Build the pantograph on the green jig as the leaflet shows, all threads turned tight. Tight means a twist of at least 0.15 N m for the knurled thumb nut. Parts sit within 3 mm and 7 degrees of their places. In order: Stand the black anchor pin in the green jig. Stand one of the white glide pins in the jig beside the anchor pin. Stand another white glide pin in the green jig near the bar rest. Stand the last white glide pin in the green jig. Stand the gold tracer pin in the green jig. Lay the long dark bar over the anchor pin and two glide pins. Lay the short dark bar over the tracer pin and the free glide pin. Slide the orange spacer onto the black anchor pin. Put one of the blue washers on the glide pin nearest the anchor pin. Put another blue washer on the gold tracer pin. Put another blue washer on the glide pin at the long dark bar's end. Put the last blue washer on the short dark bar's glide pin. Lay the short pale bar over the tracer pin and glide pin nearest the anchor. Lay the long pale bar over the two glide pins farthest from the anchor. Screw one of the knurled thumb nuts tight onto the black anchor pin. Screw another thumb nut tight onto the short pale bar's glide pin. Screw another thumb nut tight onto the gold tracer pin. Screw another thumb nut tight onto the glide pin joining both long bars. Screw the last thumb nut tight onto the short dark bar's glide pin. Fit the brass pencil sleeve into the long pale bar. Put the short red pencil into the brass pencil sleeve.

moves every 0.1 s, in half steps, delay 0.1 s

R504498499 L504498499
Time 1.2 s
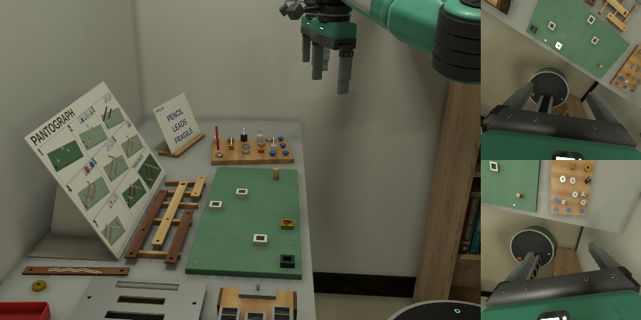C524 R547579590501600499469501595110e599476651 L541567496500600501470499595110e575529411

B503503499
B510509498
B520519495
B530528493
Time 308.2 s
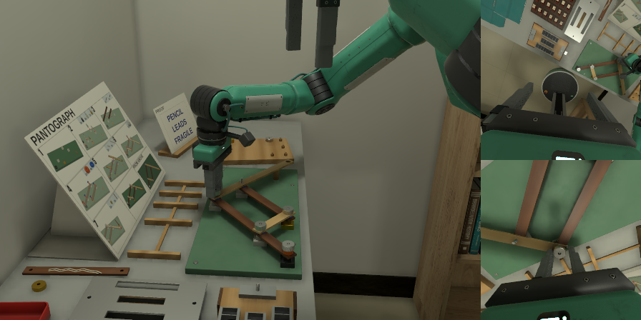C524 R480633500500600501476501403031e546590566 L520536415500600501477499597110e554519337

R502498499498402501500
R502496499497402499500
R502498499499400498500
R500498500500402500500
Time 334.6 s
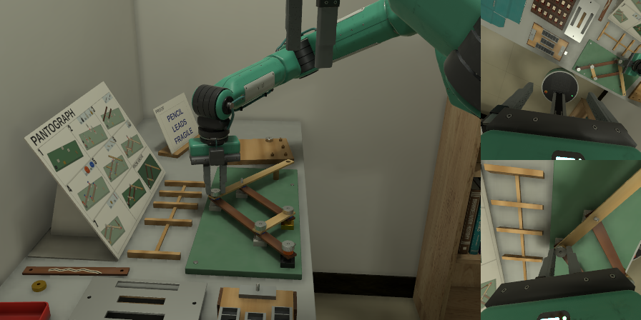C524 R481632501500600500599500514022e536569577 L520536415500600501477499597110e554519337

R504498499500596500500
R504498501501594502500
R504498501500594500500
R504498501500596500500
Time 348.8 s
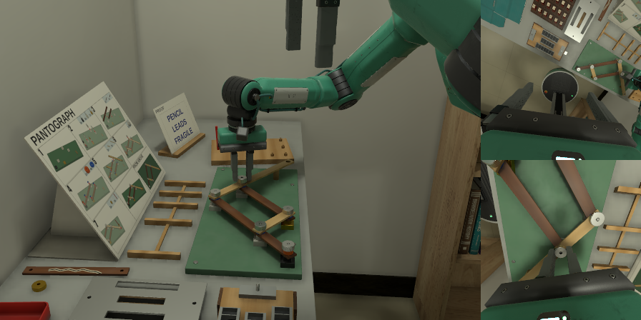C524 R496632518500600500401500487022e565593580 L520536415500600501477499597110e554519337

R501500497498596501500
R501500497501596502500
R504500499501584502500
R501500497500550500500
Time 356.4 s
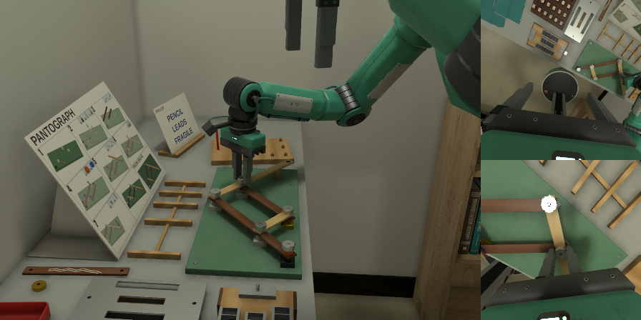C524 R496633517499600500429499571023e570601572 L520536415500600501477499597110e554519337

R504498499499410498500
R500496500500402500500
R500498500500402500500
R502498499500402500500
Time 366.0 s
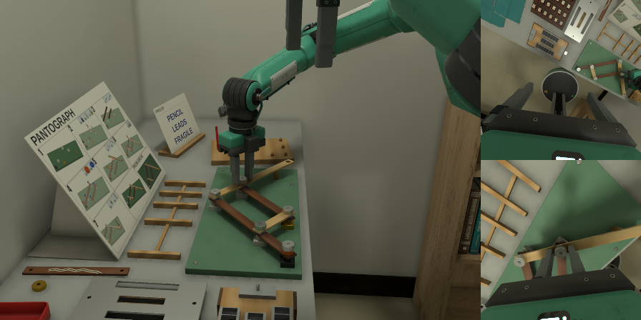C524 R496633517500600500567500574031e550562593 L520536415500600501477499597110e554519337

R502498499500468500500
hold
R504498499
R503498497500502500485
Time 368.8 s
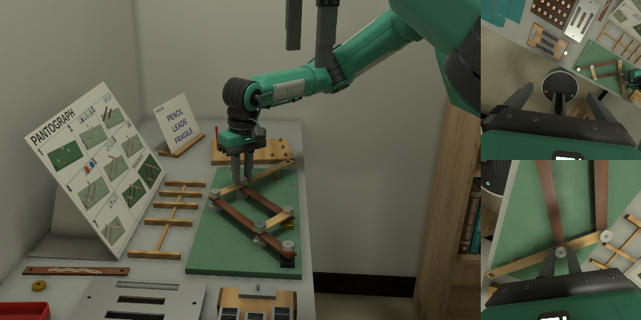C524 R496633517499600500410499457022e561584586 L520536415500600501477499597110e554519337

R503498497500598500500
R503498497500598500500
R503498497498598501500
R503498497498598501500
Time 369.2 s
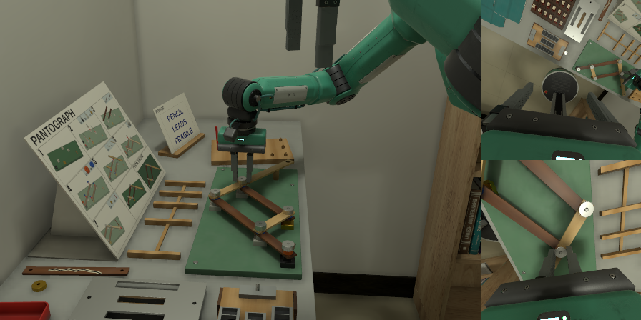C524 R496633517499600500402499518022e564590582 L520536415500600501477499597110e554519337

R503496497500586500500
R505498496499554498500
hold
hold
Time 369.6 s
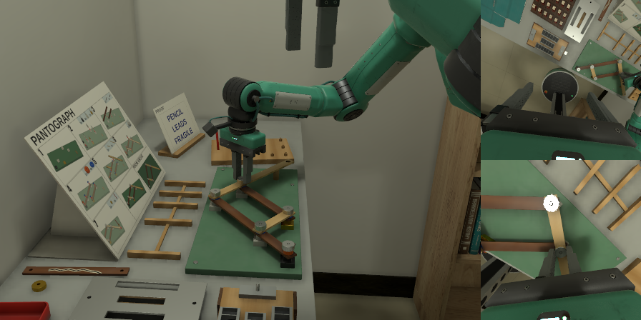C524 R496633517500600500429500570022e569601572 L520536415500600501477499597110e554519337

R503498497500500500500
hold
hold
R503498497500488500510
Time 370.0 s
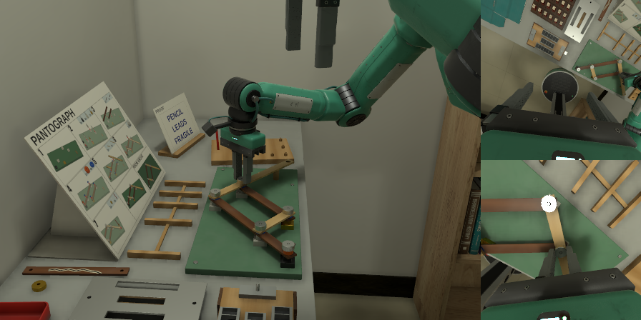C524 R496633517499600500429499571022e569601572 L520536415500600501477499597110e554519337

R503498497500454500508
R501496497499422498500
R500496500499406498500
R503498501500404500500
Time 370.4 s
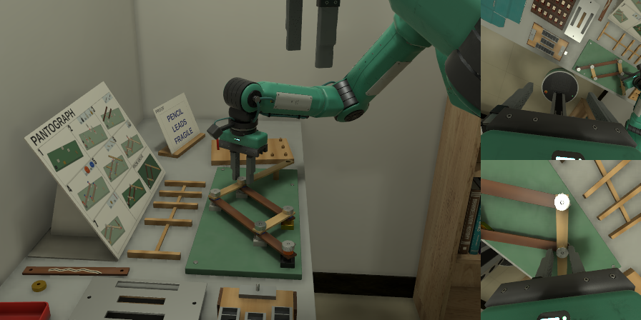C524 R496633517500600500408500540030e566595578 L520536415500600501477499597110e554519337

R502496499500402500500
R502496499500402500500
R502496499500404500500
R502498499500404500500
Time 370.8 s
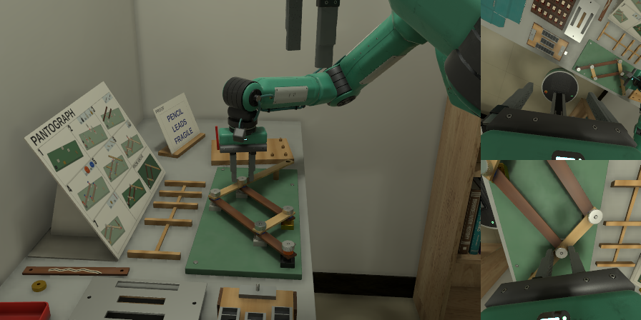C524 R496633517499600500402499479030e563589583 L520536415500600501477499597110e554519337

R502498499499404498500
R502498499500404500500
R502496499500404500500
R502496499500402500500
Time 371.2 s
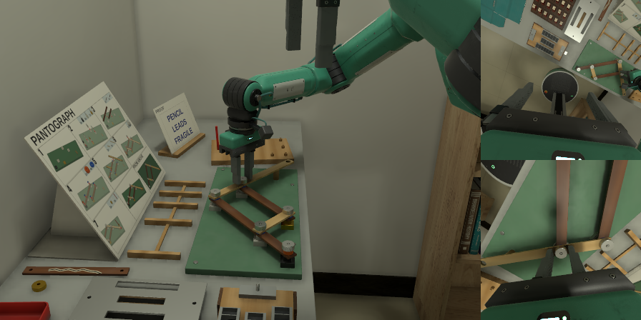C524 R496633517499600500446499416030e559580588 L520536415500600501477499597110e554519337

R502498499500404500500
R502498499500404500500
R502496499500402500500
R502496499502404499500
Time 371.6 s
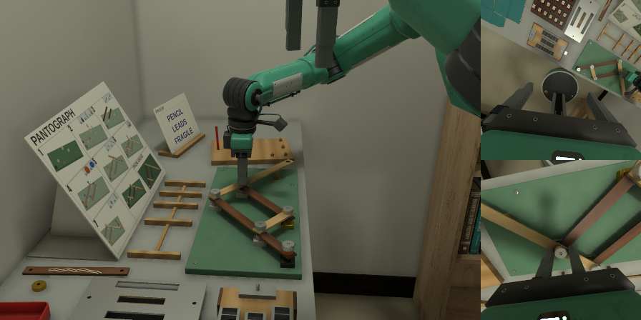C524 R496633517499600500505500400030e556575590 L520536415500600501477499597110e554519337

R501498497502404499500
R501498497500404500500
R502498499500402500500
R502496499500404500500
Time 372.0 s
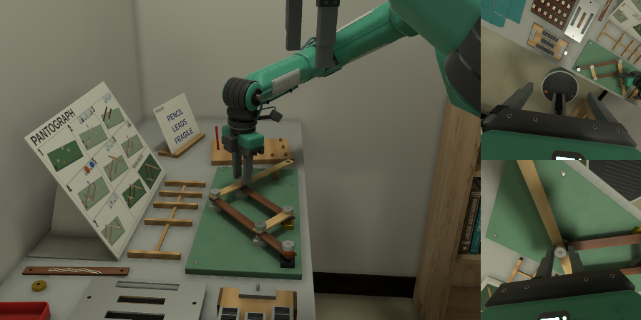C524 R496633517499600500568500427030e554571591 L520536415500600501477499597110e554519337

R504496499499404498500
R502496499500404500500
R502498499500404500500
R502498499502404499500
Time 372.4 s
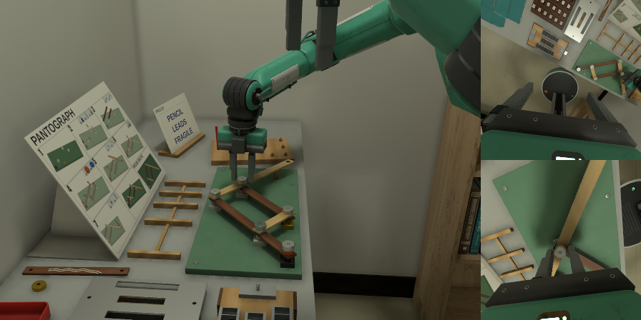C524 R496632517499600500599501488030e552567593 L520536415500600501477499597110e554519337

R502498499502402499500
R502498499500404500500
R502496499500402500500
R502496499500402500500
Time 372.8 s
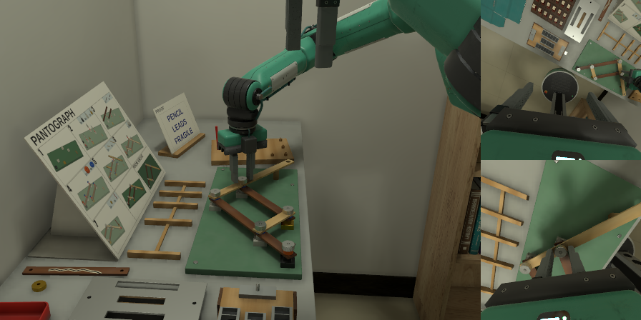C524 R496633517499600500584501555030e550563593 L520536415500600501477499597110e554519337

R503498497500424500500
R503498497500462500500
hold
hold
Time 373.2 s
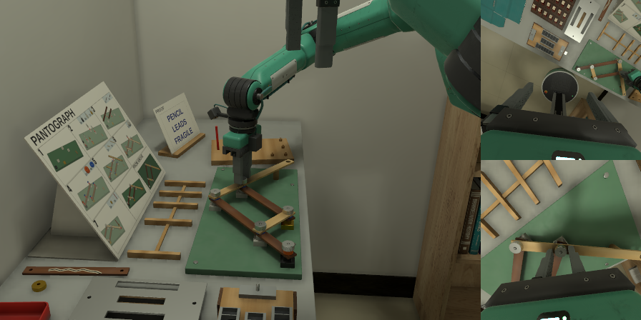C524 R496632517499600499545501590030e550561594 L520536415500600501477499597110e554519337

hold
R502498499500522500486
R502498499500558500500
R502498499500586500500
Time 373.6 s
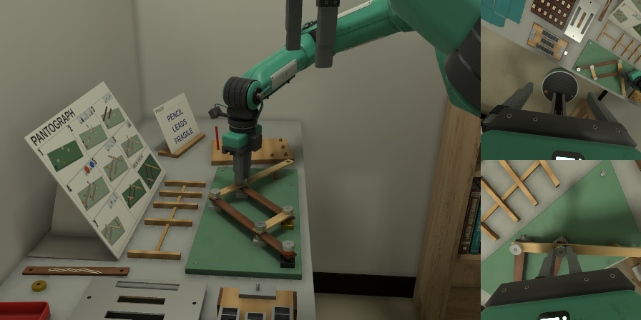C524 R496632517499600499554501584023e550561594 L520536415500600501477499597110e554519337

R502498499500596500500
R502498499500598500492
R504498499500598500500
R504498499500598500500
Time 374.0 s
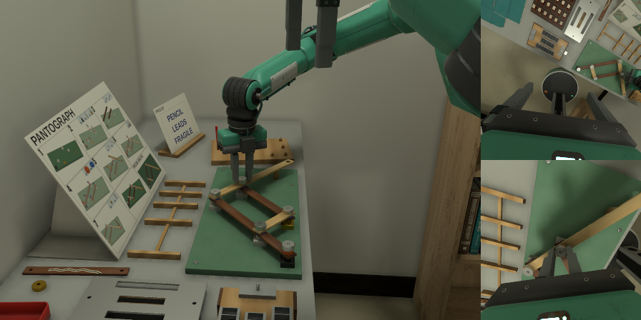C524 R496632517500600500598500522023e551565593 L520536415500600501477499597110e554519337

R504498499500596500500
R504498499500596500500
R504498499500598500500
R504498499500596500500
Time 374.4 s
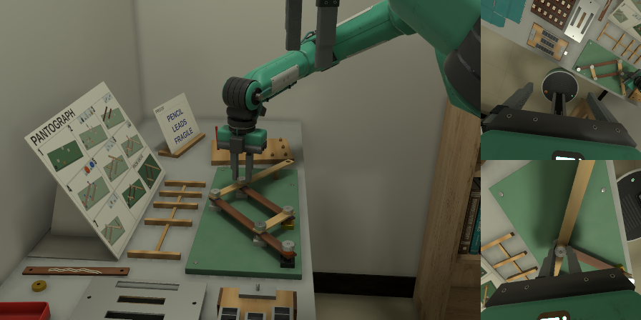C524 R496632517499600500592500461023e552567592 L520536415500600501477499597110e554519337

R504498499500596500500
R504498499500596500500
R504498499500598500500
R504498499500596500500
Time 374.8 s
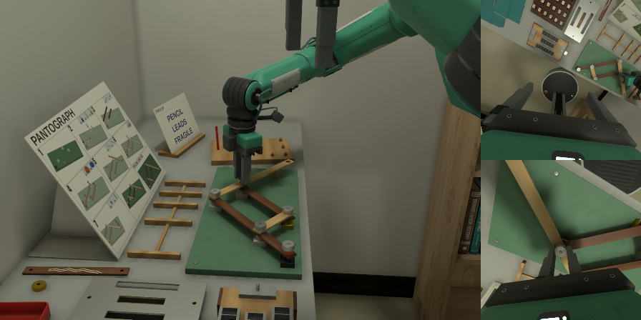C524 R496632517499600500538500407023e555572591 L520536415500600501477499597110e554519337

R504498499500598500500
R502498499500598500500
R502500499500598500500
R502500499501596502500
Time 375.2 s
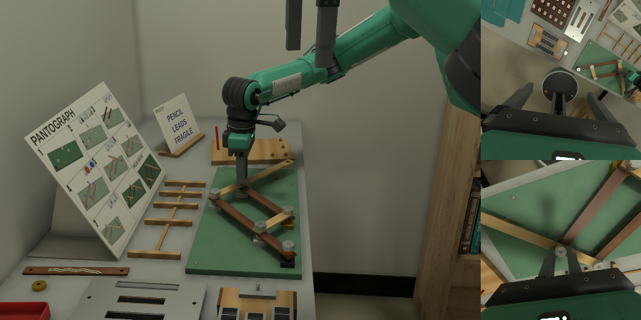C524 R496632517500600500477500403023e557576590 L520536415500600501477499597110e554519337

R502500499501596502500
R504500499500596500500
R504500499500596500500
R503500497500598500500
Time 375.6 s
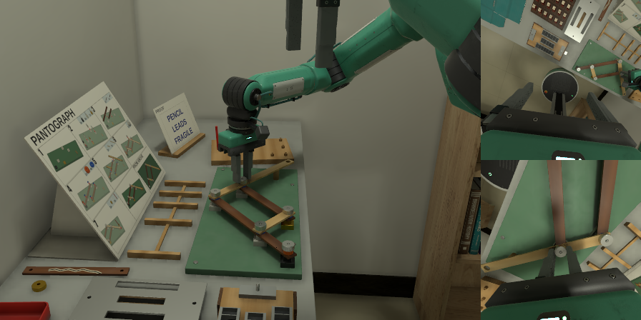C524 R496632517500600500420500440023e559581587 L520536415500600501477499597110e554519337

R501500497500596500500
R501500497498596501500
R502500499501596502500
R503500497501596502500
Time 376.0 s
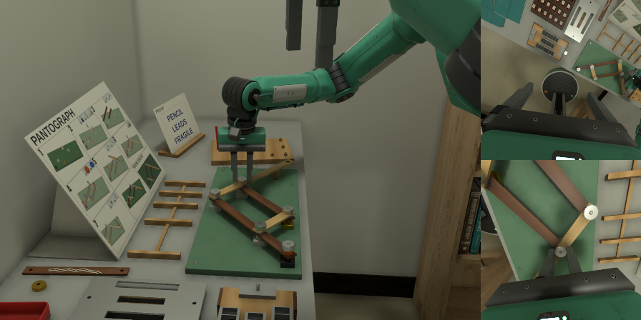C524 R496632518500600500400500506023e563588583 L520536415500600501477499597110e554519337

R501500497500598500500
R501500497498592501500
R503500497498562501500
hold
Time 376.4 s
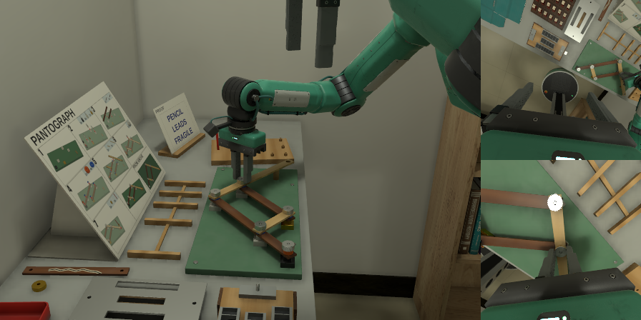C524 R496632518500600500425500566023e566596577 L520536415500600501477499597110e554519337

R503500497500506500500
hold
hold
R502500499500494500510
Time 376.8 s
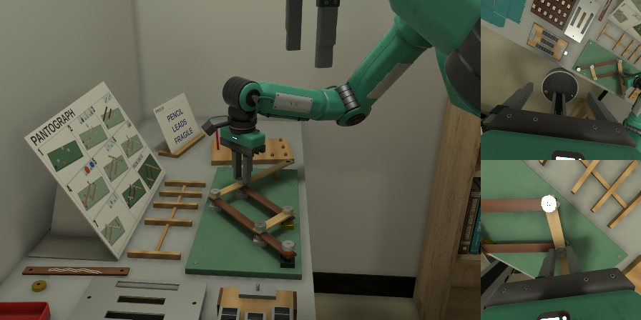C524 R496632517499600500429500571023e569601572 L520536415500600501477499597110e554519337

R502500499500462500508
R501500497500424500500
R502496499500404500500
R502496499500402500500
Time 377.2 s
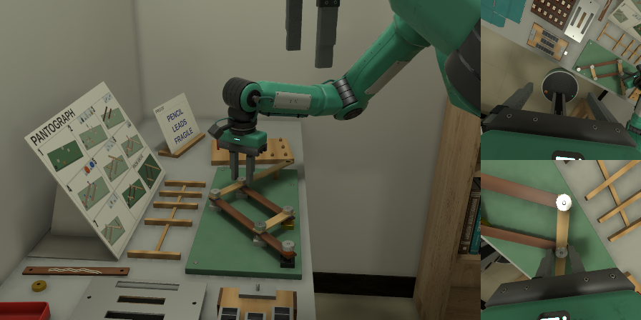C524 R496633517499600500406500533031e567595578 L520536415500600501477499597110e554519337

R500496500500402500500
R502498499500400500500
R502498499500402500500
R502498499502402499500
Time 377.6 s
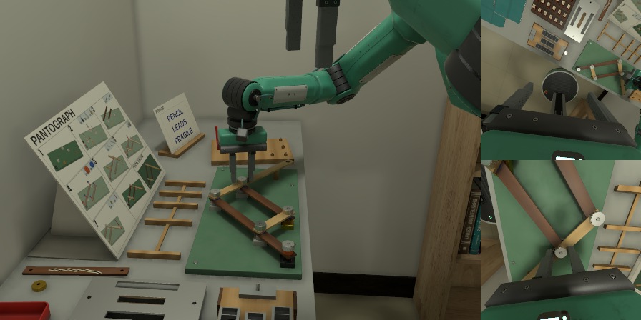C524 R496633517499600500404499471031e563589583 L520536415500600501477499597110e554519337

R502496499502402499500
R502496499500402500500
R504498499499400498500
R501498497499400498500
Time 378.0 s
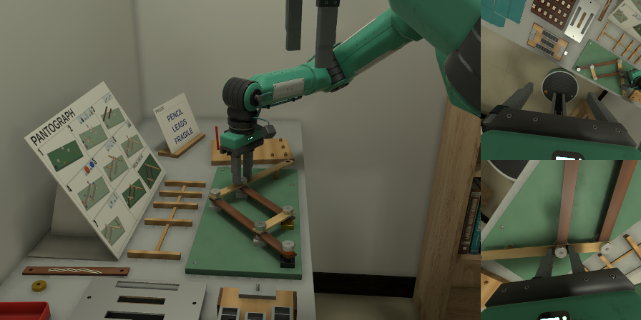C524 R496633517499600500446500416031e559581587 L520536415500600501477499597110e554519337

R501496497500400500500
R502496499500402500500
R502498499500402500500
R502498499500402500500
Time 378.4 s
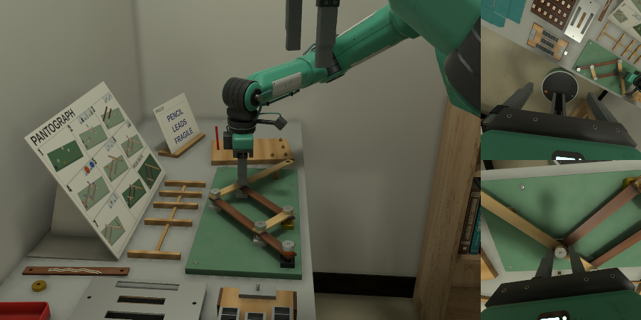C524 R496633517500600500524500403031e555574590 L520536415500600501477499597110e554519337

R502498499500400500500
R502496499500400500500
R502498499500400500500
R501498497500400500500
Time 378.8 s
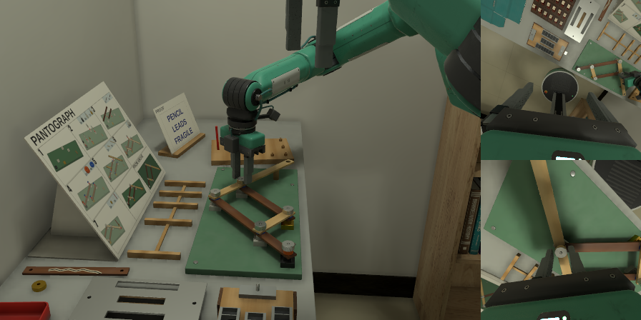C524 R496633517499600500582500443031e553569592 L520536415500600501477499597110e554519337

R502498499502402499500
R502496499502400499500
R501496497500402500500
R503498497500400500500
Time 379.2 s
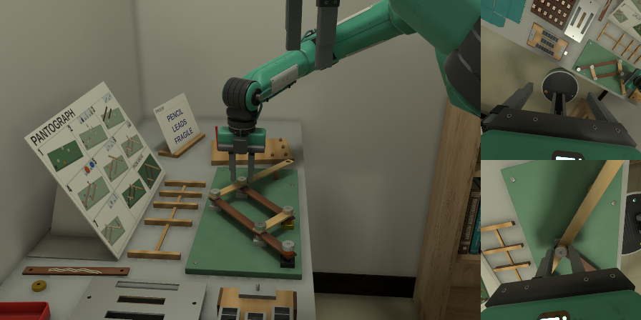C524 R496633517499600500600501502031e552567592 L520536415500600501477499597110e554519337

R504498499500400500500
R502498499502402499500
R502496499502402499500
R502498499499416498500
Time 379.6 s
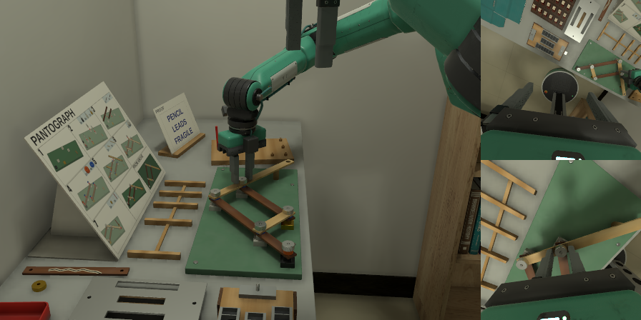C524 R496633517499600500567500574031e550563593 L520536415500600501477499597110e554519337

R502498499500452500500
hold
hold
hold
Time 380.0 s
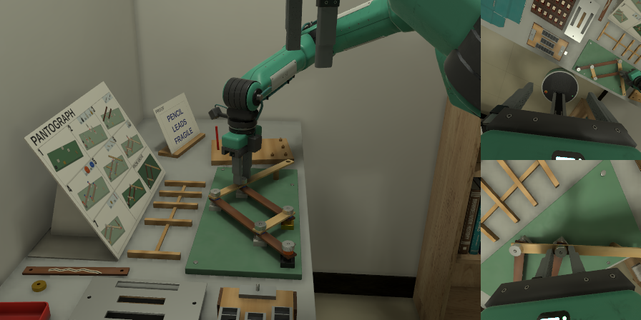C524 R496633517499600500550500587031e549562594 L520536415500600501477499597110e554519337

R501496497500516500485
R501496497500552500500
R502498499500584500500
R502498499498598501500
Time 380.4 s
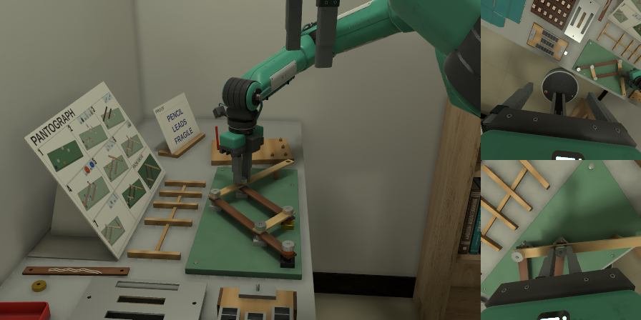C524 R496633517500600500569500572022e550562593 L520536415500600501477499597110e554519337

R504498499498600501493
R504498499501598502500
R503498497500598500504
R503498497500600500500
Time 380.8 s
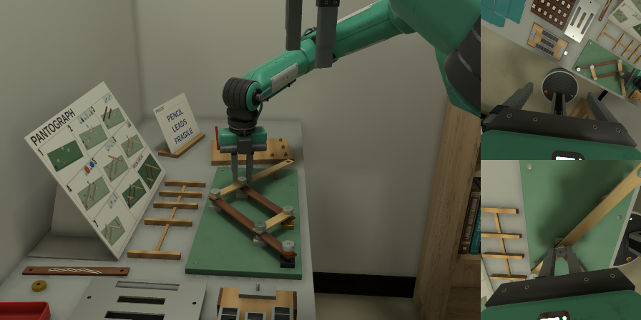C524 R496633517499600500600501508022e551565593 L520536415500600501477499597110e554519337

R504498499500600500500
R504498499498598501500
R504498499498598501500
R503498497500598500500
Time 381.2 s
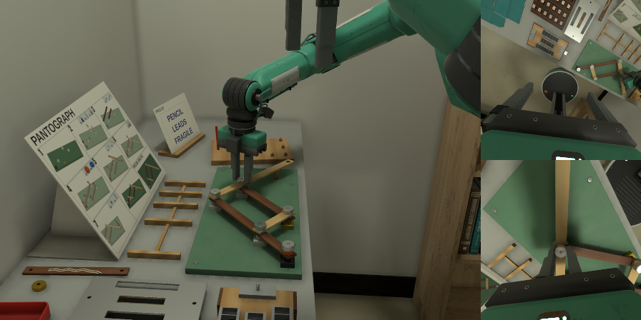C524 R496633517499600500575500434022e554570592 L520536415500600501477499597110e554519337

R503498497500598500500
R503498497500600500500
R503498497498600501500
R503498497498600501500
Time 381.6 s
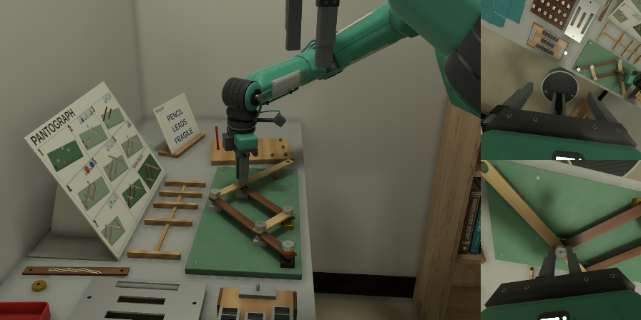C524 R496633517500600500522500402022e555573591 L520536415500600501477499597110e554519337

R503498497500592500500
R503498497500566500500
R503498497500544500500
R503498497500534500500
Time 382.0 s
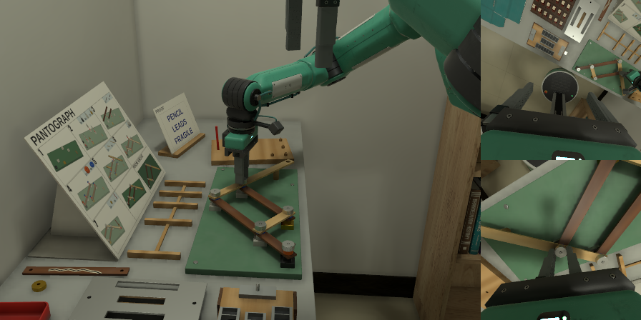C524 R496633517500600500463500407022e557578589 L520536415500600501477499597110e554519337

R503498497500534500500
R503498497500532500500
R503498497498532501500
R503498497498532501500
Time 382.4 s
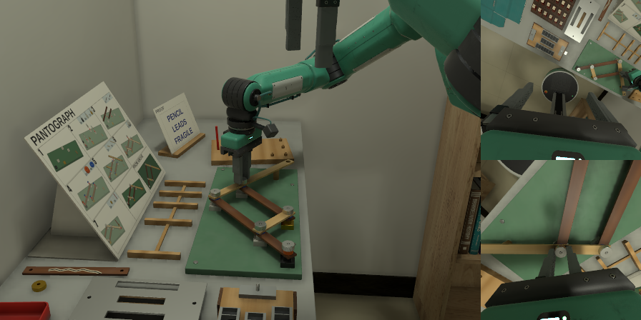C524 R496633517500600500445500417023e558579588 L520536415500600501477499597110e554519337

R502498499500490500500
R502498499502478499500
hold
hold
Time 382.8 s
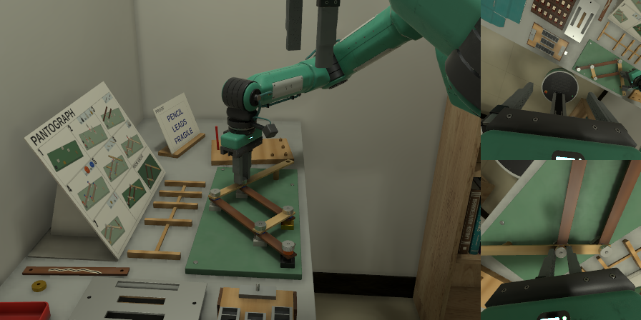C524 R496633517500600500445500416023e558579588 L520536415500600501477499597110e554519337

hold
R502498499500514500490
R502498499501550502500
R502498499501568502500
R502498499500544500500
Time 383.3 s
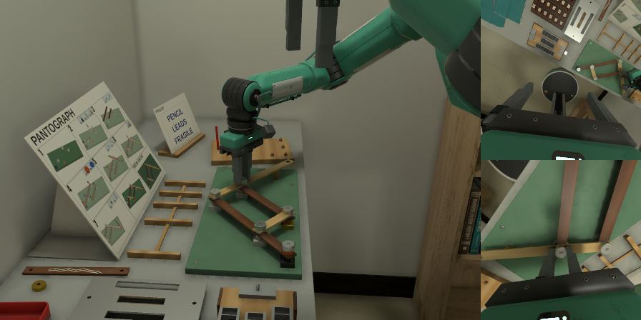C524 R496633517500600500434500425022e559580588 L520536415500600501477499597110e554519337

R502498499500516500500
hold
hold
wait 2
R502498499500502500510
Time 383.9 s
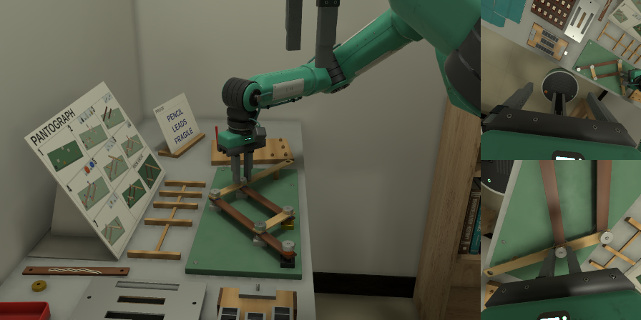C524 R496633517500600500421500439022e559582587 L520536415500600501477499597110e554519337

hold
hold
hold
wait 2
R503490501
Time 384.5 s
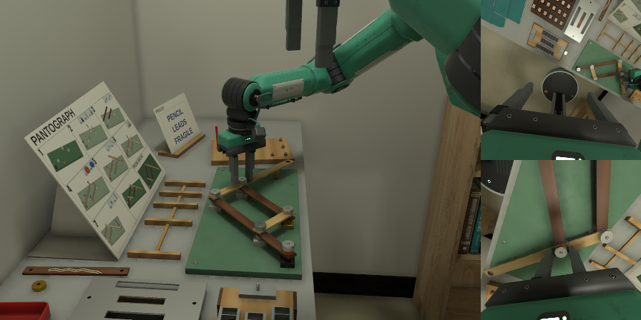C524 R496633517500600500420500440032e559582587 L520536415500600501477499597110e554519337

R501474510500502500500
R498464530500506500500
R495468565500512500500
R492478594500516500500
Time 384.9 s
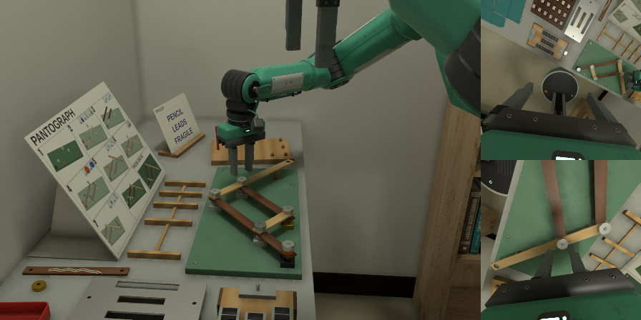C524 R495628522500600500418500442032e560579589 L520536415500600501477499597110e554519337

R492486606501518502500
R490490609501518502500
R489492611500518500500
R490492609502518499500
